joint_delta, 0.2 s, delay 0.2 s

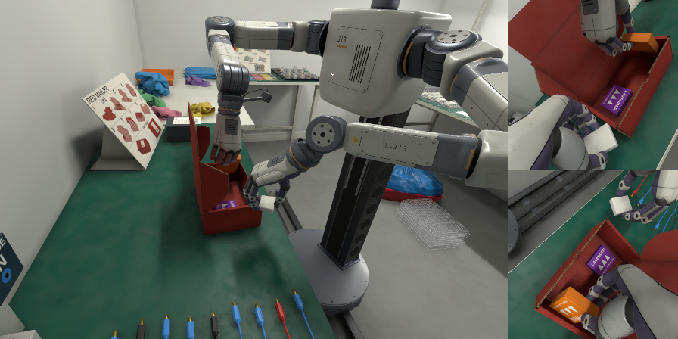R joints 89 26 -104 102 78 -68 -1, 494 -63 124, 4 -49 -87, 23 85 -47, 13, tips 16 32 124, 22 61 125, 3 61 126, -13 55 122, -28 57 109. L joints 63 58 -81 119 55 -50 27, 487 155 112, 0 0 -100, -76 65 0, 31, tips 15 -21 124, 21 -66 125, 4 -67 125, -13 -64 121, -27 -64 110. Torso joints 731. Base. Camera 773 556 496, -45 -73 -52, -87 49 6

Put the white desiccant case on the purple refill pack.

R458348455277559409429487t502520493i499487496m501491496r500500500l500500500 L500499500500499498503485t500478495i500512497m500507498r500502500l500500500 B500500500
